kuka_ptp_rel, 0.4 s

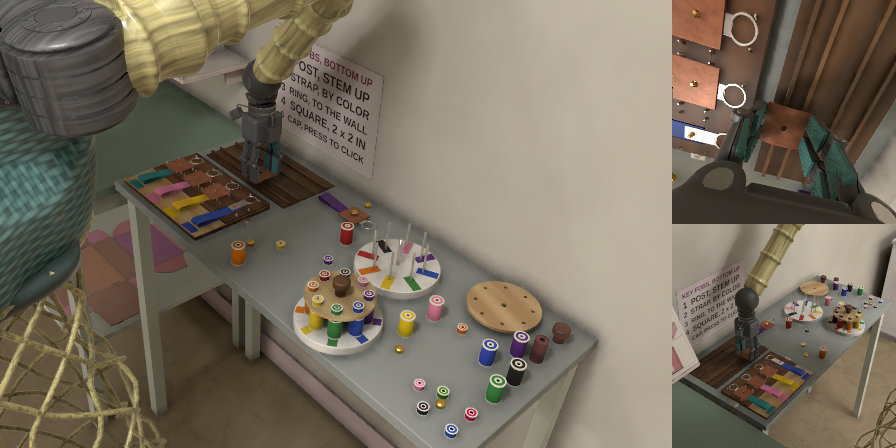R joints 99 4 40 89 105 42 -8, 717 67 47, 0 0 -100, 99 -16 0, 53. Torso joints 846. Base. Camera -363 -900 905, 68 46 -57, 60 -79 7

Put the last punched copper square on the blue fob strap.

PTP_REL {A1 5.22, A2 -0.25, A3 -4.27, A4 13.21, A5 -6.99, A6 -6.06, A7 12.88}
GRIP(52.4)
